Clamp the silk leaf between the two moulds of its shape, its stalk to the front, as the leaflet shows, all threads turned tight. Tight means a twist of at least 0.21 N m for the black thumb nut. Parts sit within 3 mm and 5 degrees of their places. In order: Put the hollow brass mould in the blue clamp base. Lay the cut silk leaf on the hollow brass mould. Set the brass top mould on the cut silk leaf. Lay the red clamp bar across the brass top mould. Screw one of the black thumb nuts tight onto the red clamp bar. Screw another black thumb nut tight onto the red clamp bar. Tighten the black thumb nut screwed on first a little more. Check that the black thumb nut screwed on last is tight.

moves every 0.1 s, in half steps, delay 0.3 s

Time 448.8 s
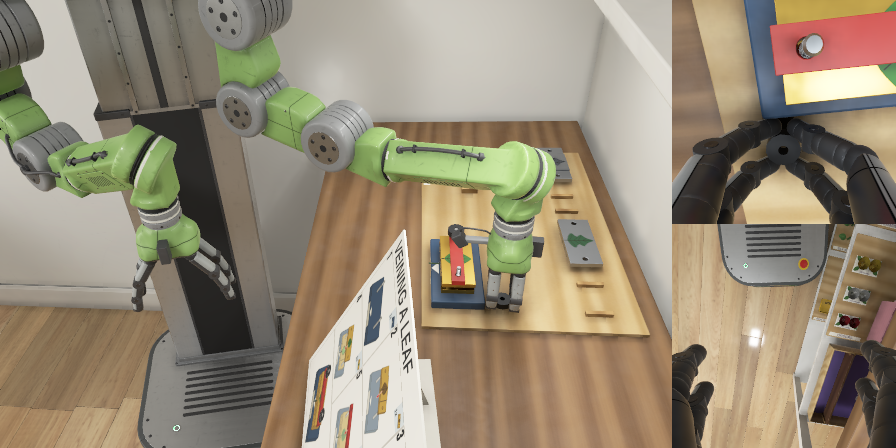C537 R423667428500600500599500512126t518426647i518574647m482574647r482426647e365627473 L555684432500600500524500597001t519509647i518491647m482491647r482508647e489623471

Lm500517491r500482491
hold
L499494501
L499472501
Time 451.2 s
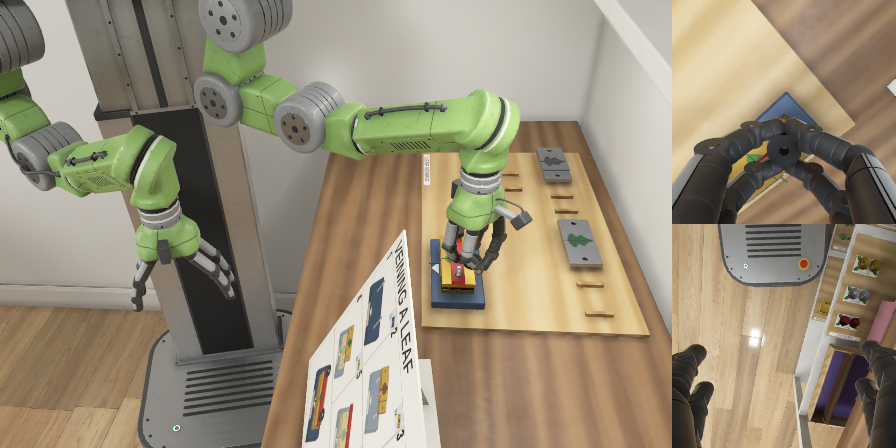C537 R423667428500600500599500512126t518426647i518574647m482574647r482426647e365626473 L541666437500600500436500424000t519507646i518492646m482493646r482507646e477618478

L485500507500456500500t498488494i501519490m501516492r501482491
L492500503500478500500i501519490m501516492r501482491
L496498501i501519490m501516492r501482491
Li501519490m501516492r501482491
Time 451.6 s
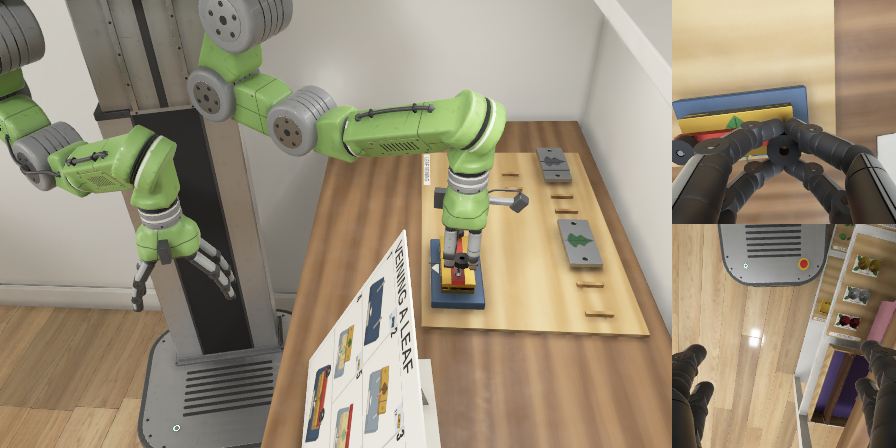C537 R423667428500600500599500512126t518426647i518574647m482574647r482426647e365626473 L537666438500600500478500402000t519507646i518492646m482493646r482507646e474620479

L499498501500500500500i501519490m501516492r501482491
Li501519490m502516492r501482491
L499500501i502519490m502516492r502482491
L497502503i502519490m502516492r502482491
L497504503i502519490m502516492r502482491
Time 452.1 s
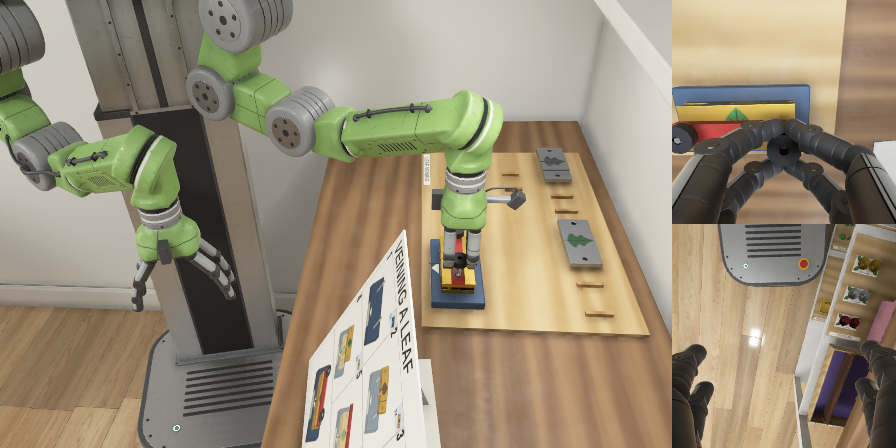C537 R423667428500600500599500512126t518426647i518574647m482574647r482426647e365626473 L537666438500600500485500401000t519507646i518492646m482493646r482507646e474620479

L497506503i502519490m502516492r502482491
L499508501i502519490m502516492r502482491
L499510501i502519490m502516492r502482491
L499508501i502519490m502516492r502482491
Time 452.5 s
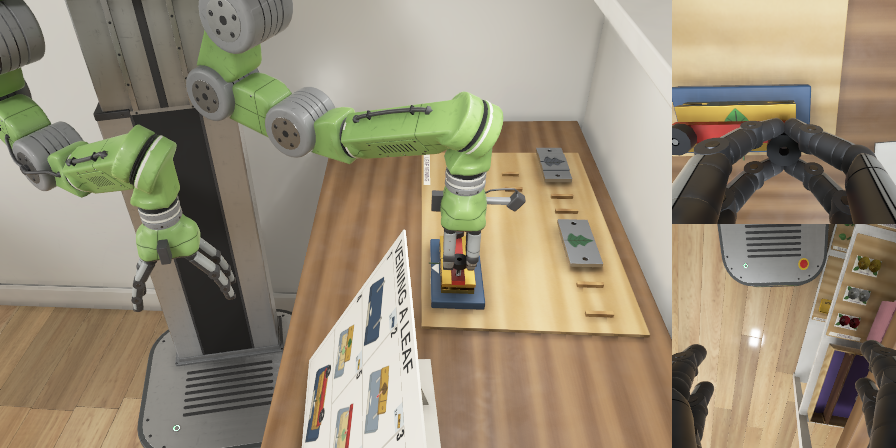C537 R423667428500600500599500512126t518426647i518574647m482574647r482426647e365626473 L537667438500600500485500401000t519507646i518492646m482493646r482507646e473620480

L499508501i502519490m502516492r502482491
L499508501i502519490m502516492r502482491
L497508503i502519490m502516492r502482491
L499498501i502519490m502516492r502482491
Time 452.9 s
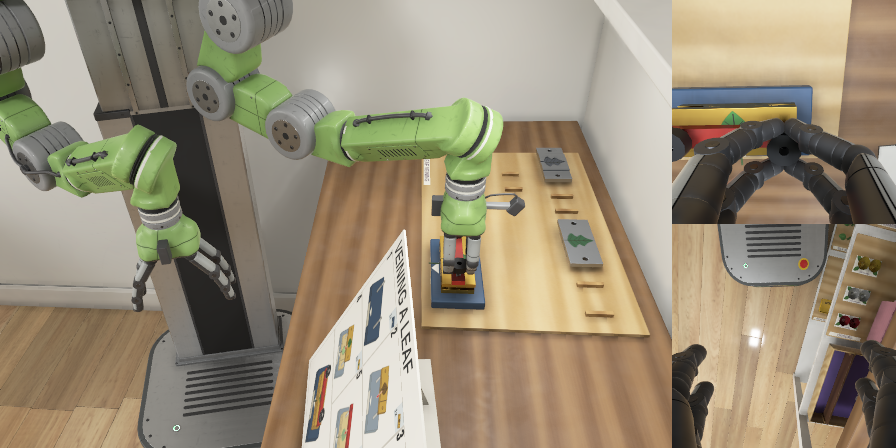C537 R423667428500600500599500512126t518426647i518574647m482574647r482426647e365626473 L537670438500600500484500401000t519507646i518492646m482493646r482507646e473621480

Li502519490m502516492r502482491
Li502519490m502516492r502482491
Li502519490m502516492r502482491
Li502519490m502516492r502482491
Li502519490m502516492r502482491
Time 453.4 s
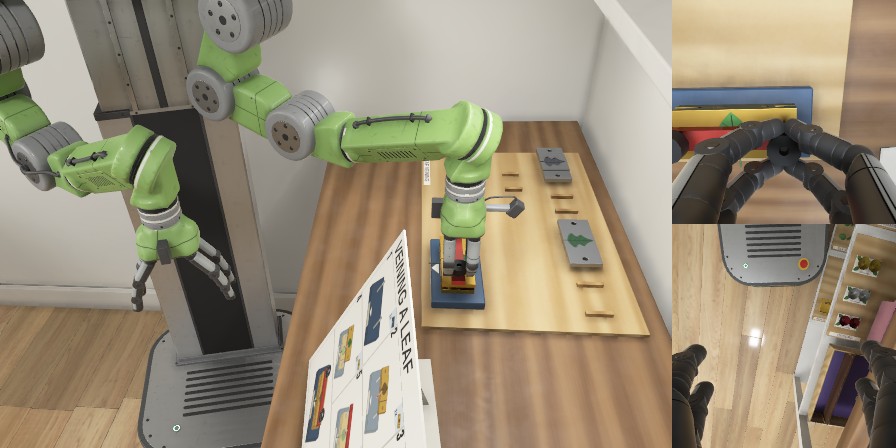C537 R423667428500600500599500512126t518426647i518574647m482574647r482426647e365626473 L537671438500600500485500401000t519507646i518493646m482493646r482507646e473622480

Li502519490m502516492r502482491
L497498503500514500500i502519490m502516492r502482491e501510499
L497498503500538500500i502519490m502516492r502482491
L499498501500570500500t500488494m500517491r500481491
L499498501500598500500
L499498501500614500500
L499498501500618500500
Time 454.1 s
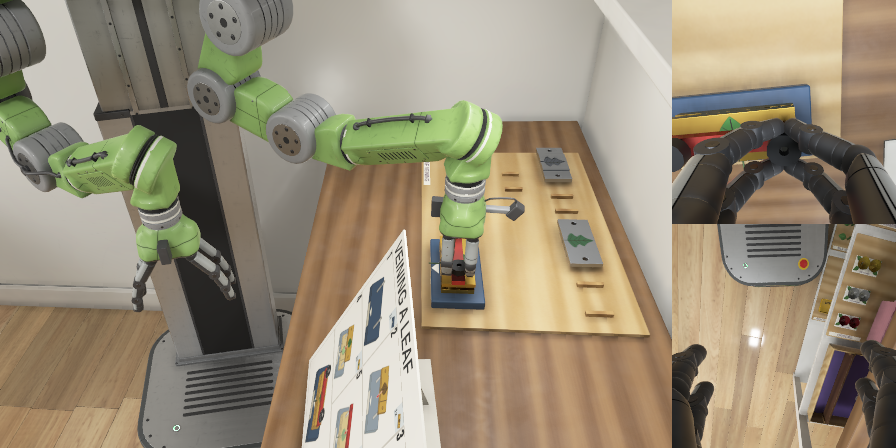C537 R423667428500600500599500512126t518426647i518574647m482574647r482426647e365627473 L537670438500600500472500404000t519507646i518493646m482493646r482507646e473624480

L499498501500618500500
L499498501500618500500
L499498501500618500500e501504499
L497498500500616500500
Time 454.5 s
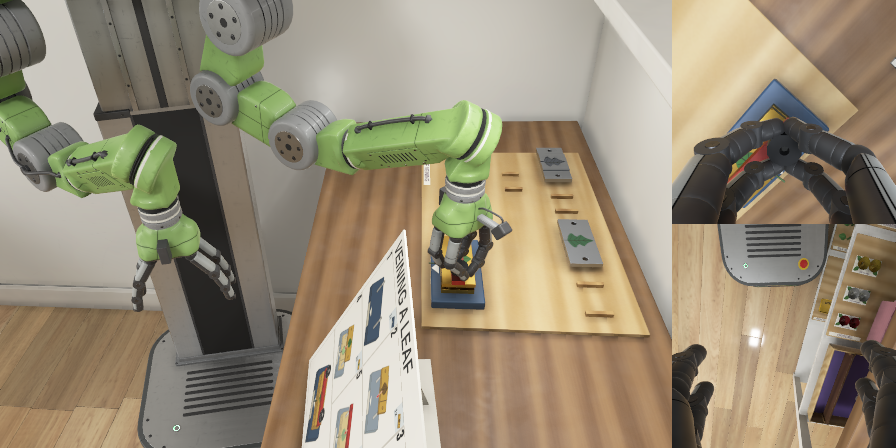C537 R423667428500600500599500512126t518426647i518574647m482574647r482426647e365627473 L537671438500600500412500453000t520506646i518493646m482493645r482507646e474627479

L497498500500616500500e500498500
L497498500500618500500
L496498501500618500500e500502500
L496498501500618500500e501498499
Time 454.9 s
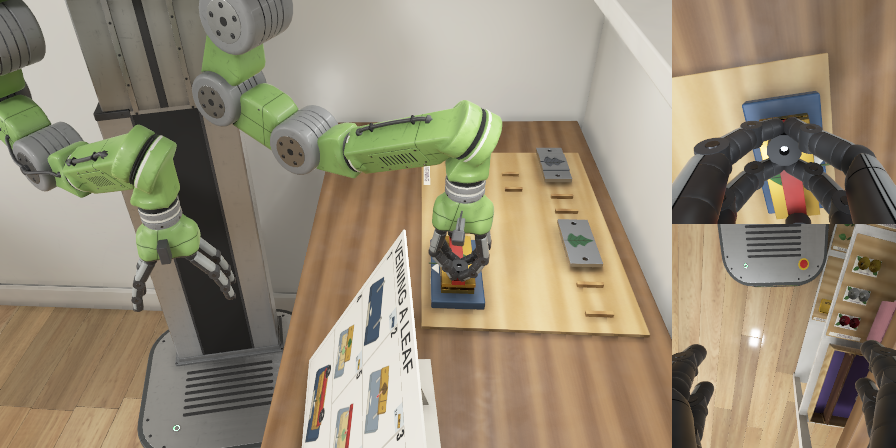C537 R423667428500600500599500512126t518426647i518574647m482574647r482426647e365626473 L537671438500600500408500539000t520506645i518493646m482493645r482507646e475629479

L496498501500618500500e501496499
Re500502500 L497498503500618500500e500494500
L497498503500620500500
L496498501500618500500
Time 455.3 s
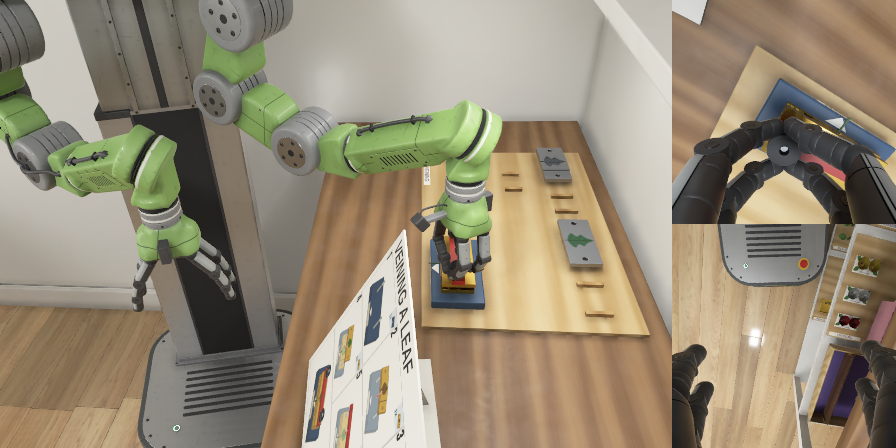C537 R423667428500600500599500512126t518426647i518574647m482574647r482426647e365626473 L537671438500600500471500596000t520506645i518493646m482493645r482507646e475629479

L497498503500618500500
L497498503500618500500
L497498503501618499500
L497498503501618499500
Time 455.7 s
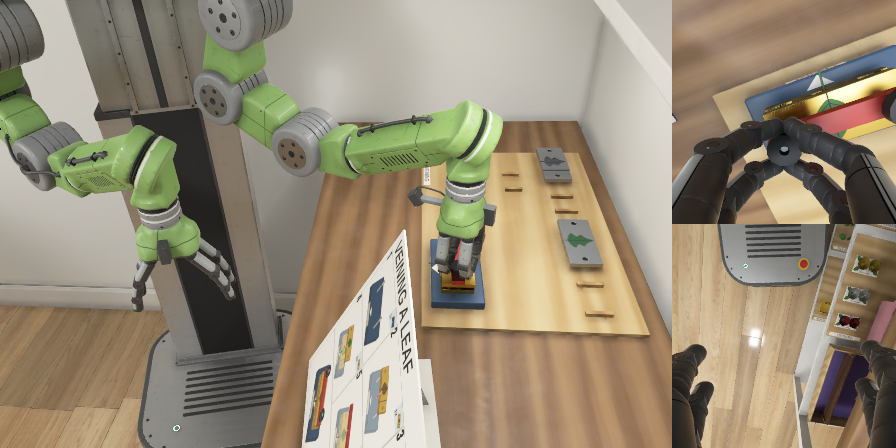C537 R423667428500600500599500512126t518426647i518574647m482574647r482426647e365626473 L537671438500600500556500583000t520506645i518493646m482494645r482507646e475630479

L497498503500618500500
L497498503500618500500
L497498503500618500500
L499498501500618500500
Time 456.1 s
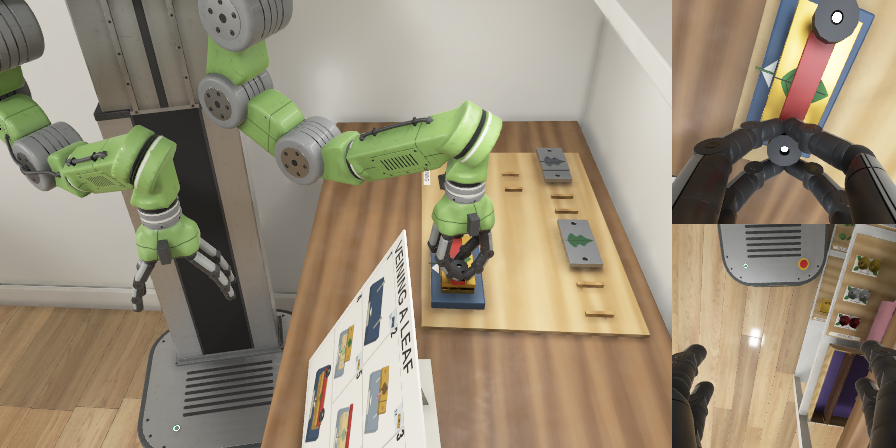C537 R423667428500600500599500512126t518426647i518574647m482574647r482426647e365626473 L537671438500600500600500509000t520506645i518493646m482494645r482507646e476634478

L499498501500618500500
L497498503500618500500
L499498501500602500500
L499498501500578500500
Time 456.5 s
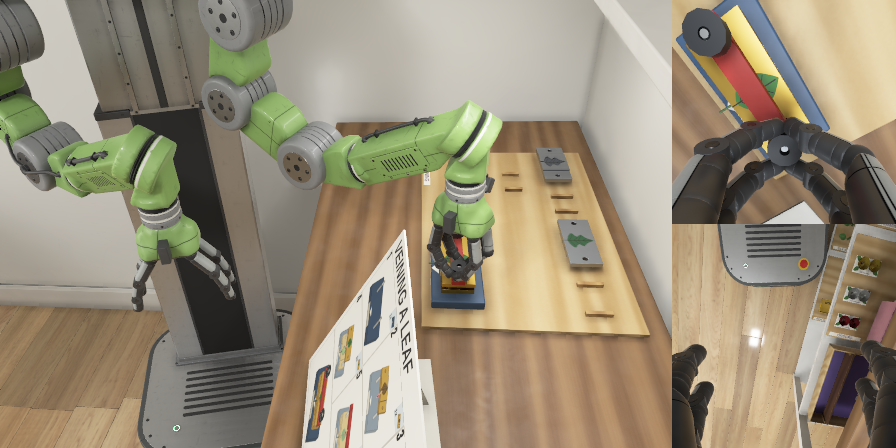C537 R423667428500600500599500512126t518426647i518574647m482574647r482426647e365626473 L537671438500600500570500428000t520506645i518493646m482494645r482507646e477636478

L499498501499548499500
L499498501499520499500
hold
L499498501500500500500
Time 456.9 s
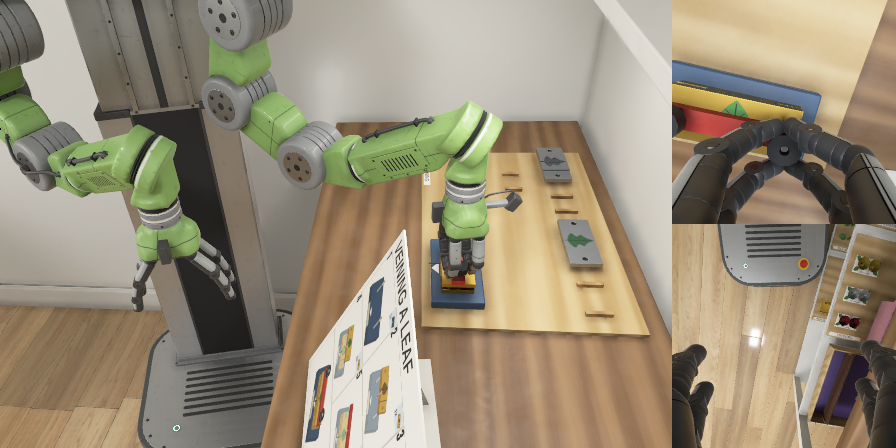C537 R423667428500600500599500512126t518426647i518574647m482574647r482426647e365626473 L537671438500600501503501400000t520506645i518493646m482494645r482507646e477636477

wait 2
L499496501t499491496i500516492m500514493r500484492
L499494501500498500500t499499498i500505496m500504497r500495496
L499494501500494500500t499507501i500495500m500494501r500505500
L499494501500490500500t499509501i500492501m500491501r500508501
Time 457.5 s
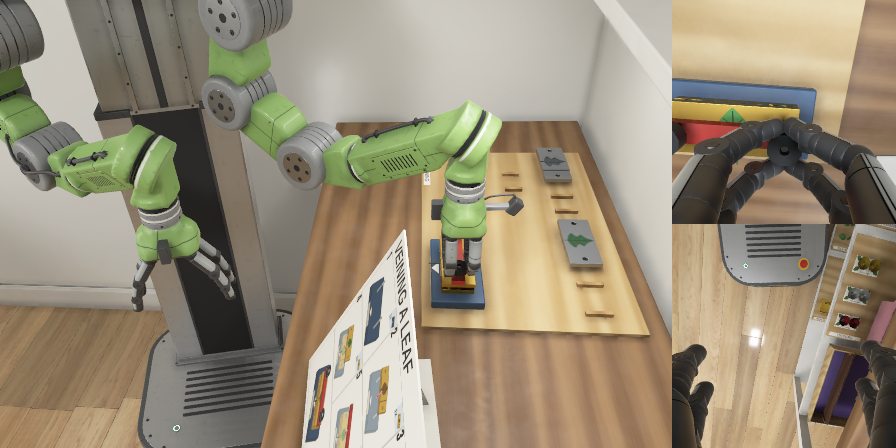C537 R423667428500600500599500512126t518426647i518574647m482574647r482426647e365626473 L537671438500600500494500400000t520506645i518493646m482494645r482507646e477636478

L499494501500478500500t499509501i500492501m500491501r500509501
L497496503500458500500i500493501m500492501r500507501
L496498501500430500500t499501500i500497500m500497500r500503500
L497498500500402500500t500499500i500500499m500501500r500500499
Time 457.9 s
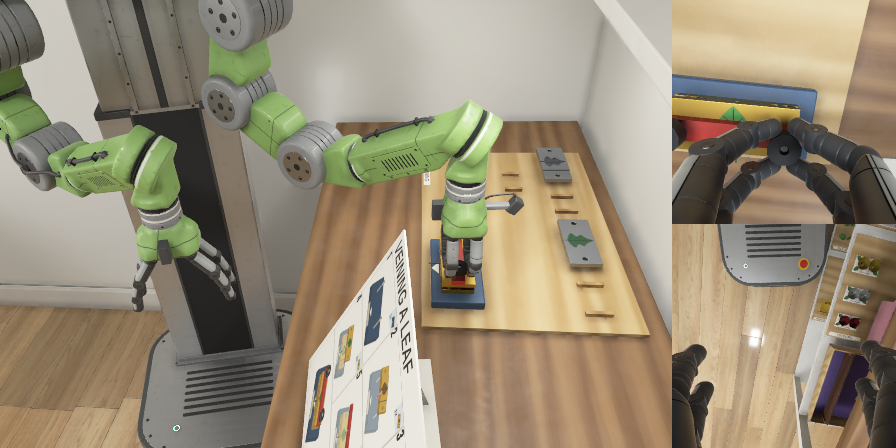C537 R423667428500600500599500512126t518426647i518574647m482574647r482426647e365626473 L537670438500600500498500400007t519512646i518489646m482489646r482511646e477635478

L499498501499388499500i500501500m500502500r500499500
L497498503500384500500r500499500
L497498503500382500500
L499498501500382500500
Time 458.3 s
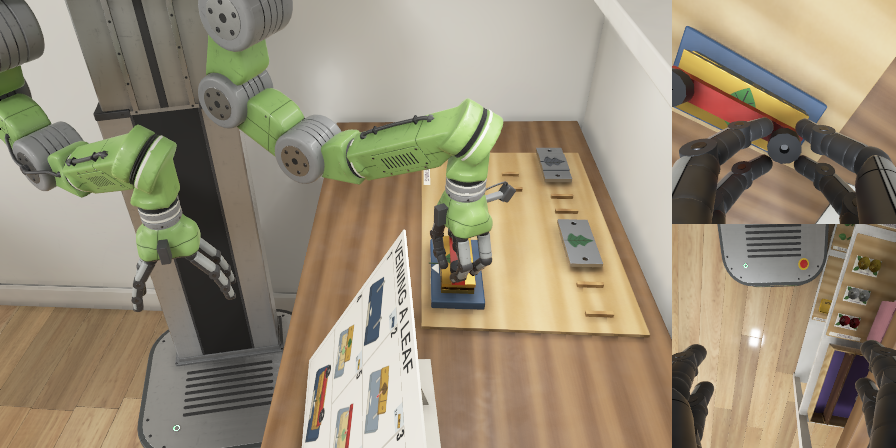C537 R423667428500600500599500512126t518426647i518574647m482574647r482426647e365626473 L537670438499600500556500417017t518516646i518483646m482483647r482517646e475631478

L497498500500382500500
L499498501500382500500e496490501
L499498501500384500500e500504500
L499498501500382500500
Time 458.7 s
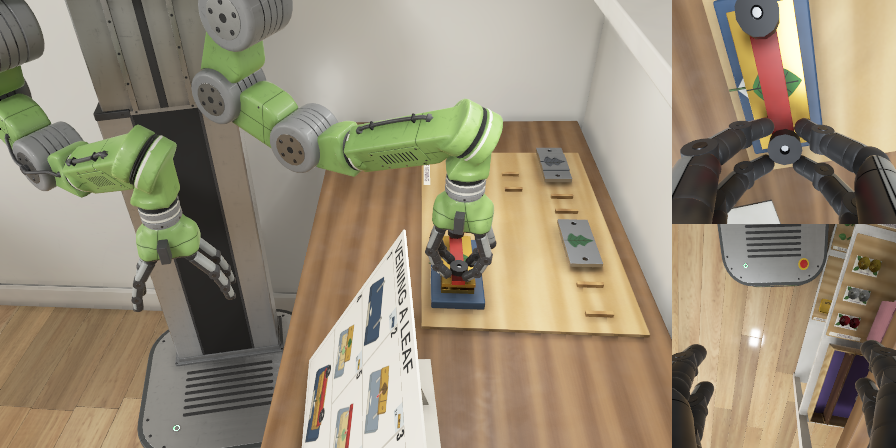C537 R423667428500600500599500512126t518426647i518574647m482574647r482426647e365626473 L537670438499600500598500479016t519516646i518484647m482484647r482516647e474627479

L497498500500382500500e500496500
L497498503500382500500e500500500
L499498501500382500500e500502500
L499498501500382500500e501502499
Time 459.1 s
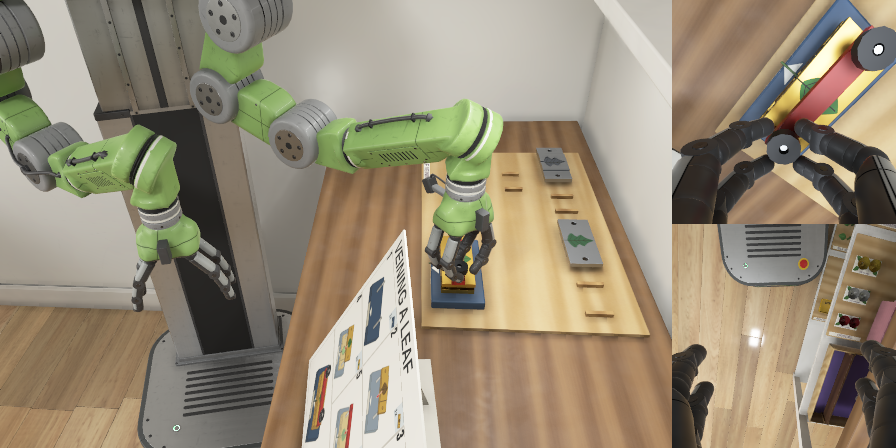C537 R423667428500600500599500512126t518426647i518574647m482574647r482426647e365627473 L537670438500600500578500563016t519516646i518484647m482484647r482516647e474625479

L499500501500382500500e500500500
L499498501500382500500e500498500
L497498503500382500500e500500500
L496498501500382500500e500502500
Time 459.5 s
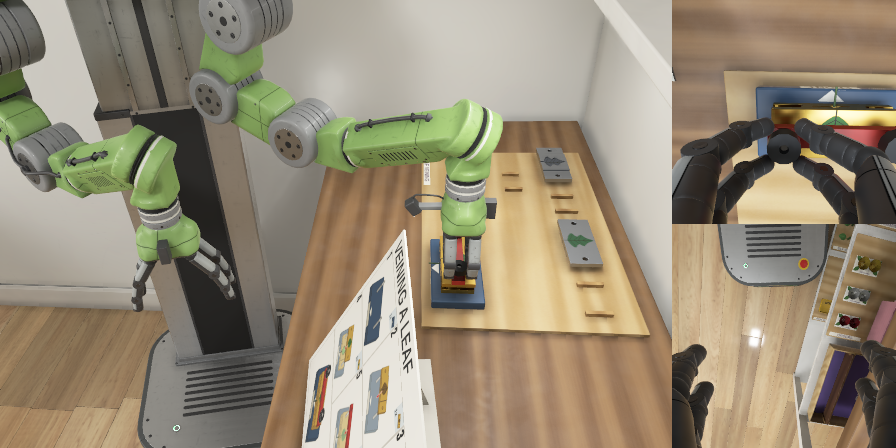C537 R423667428500600500599500512126t518426647i518574647m482574647r482426647e365627473 L537670438500600500501500600016t519516646i518484647m482484647r482516647e474626479

L499498501500384500500e500502500
L499498501499382499500e500498500
L499498501499382499500e499498501
L497498503500382500500e500502500
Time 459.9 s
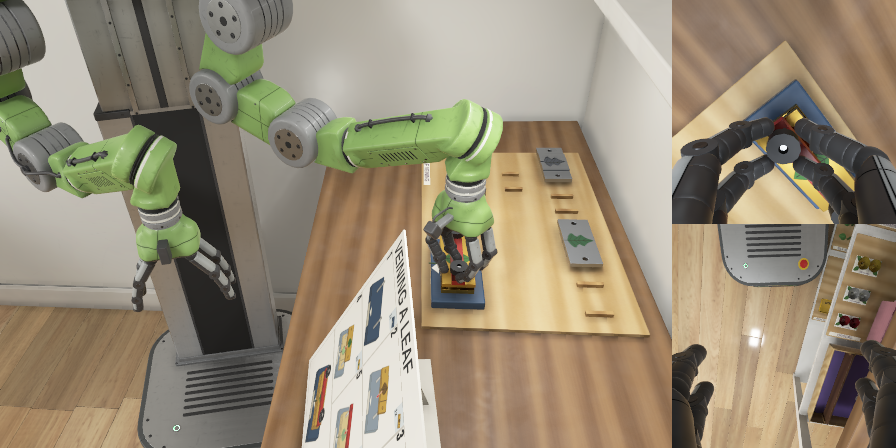C537 R423667428500600500599500512126t518426647i518574647m482574647r482426647e365627473 L537670438500600500423500564016t519516646i518484647m482484647r482516647e474625479

L499498501500382500500e501502499
L499498501500382500500e500502500
L497498500500382500500e499498501
L496498501500382500500e499496501
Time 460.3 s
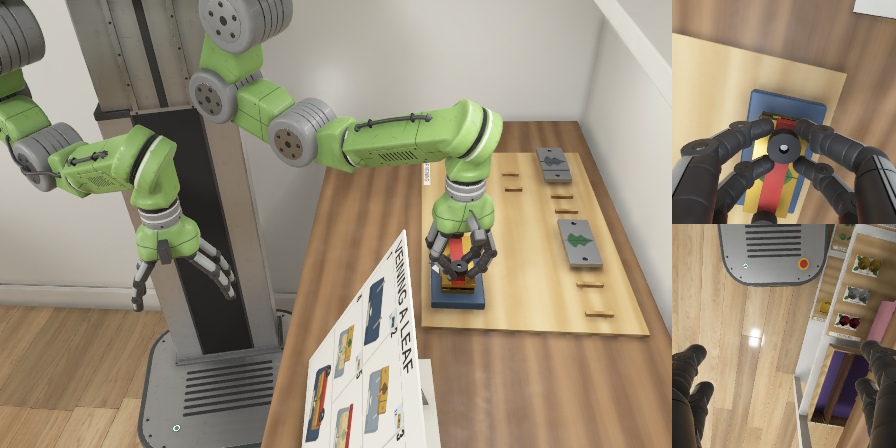C537 R423667428500600500599500512126t518426647i518574647m482574647r482426647e365627473 L537670438500600500402500481016t519516646i518484647m482484647r482516647e474625479

L497498503500398500500
L499498501500422500500e499494501
L499496501501452499500
L499498501501480499500
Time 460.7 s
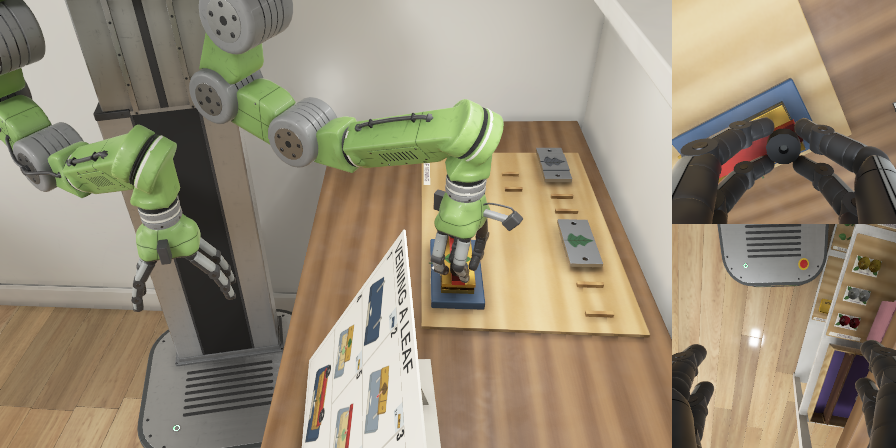C537 R423667428500600500599500512126t518426647i518574647m482574647r482426647e365627473 L537670438500600500452500412016t519516646i518484647m482484647r482516647e474625479

hold
hold
L499496501499502499500i500501500m500501500
L499496501499506499500t500495500i500505500m500505500r500495500
